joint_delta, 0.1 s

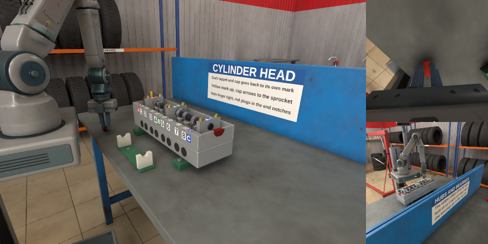R joints -41 32 3 144 -18 4 -2, 277 207 826, 0 1 -100, 89 -45 0, 13. Torso joints 543. Base. Camera 202 -711 1156, 42 84 -34, 89 -45 -1

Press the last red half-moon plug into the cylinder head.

R544440544503513561492487 B500500500
